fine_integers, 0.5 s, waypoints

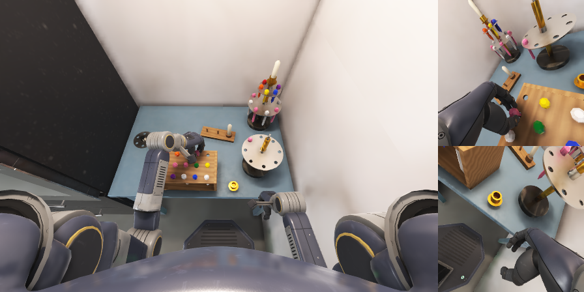R 213 -190 63, -42 1 -91, 91 0 -42, 41, tips 15 19 124, 24 75 126, 7 74 125, -10 40 66, -22 39 60. L 453 98 151, 1 -1 -100, -77 63 -1, 14, tips 15 -31 124, 23 -58 125, 6 -61 125, -10 -41 58, -21 -41 53. Base. Head 0 59. Camera 99 0 786, 52 0 -86, 0 -100 0
21260,-19033,6329,-19824,-19754,4306,4053,1512,1888,12440,2426,7460,12570,661,7423,12542,-985,4007,6588,-2151,3878,5967,45269,9768,15123,-13411,28384,-161,1396,1539,-3080,12412,2330,-5846,12537,611,-6106,12511,-964,-4072,5842,-2143,-4067,5310,0,0,0,-2,10276

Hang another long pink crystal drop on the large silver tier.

21255,-19014,6335,-19824,-19754,4306,4065,1515,1838,12439,2423,7465,12567,656,7400,12531,-989,4014,6536,-2094,3887,5911,45230,9811,16703,-13405,28392,-159,22,1544,-3931,12161,2276,-5531,12439,589,-5645,12332,-1059,-4215,5638,-2133,-4128,5174,2,-3,0,-5,10275
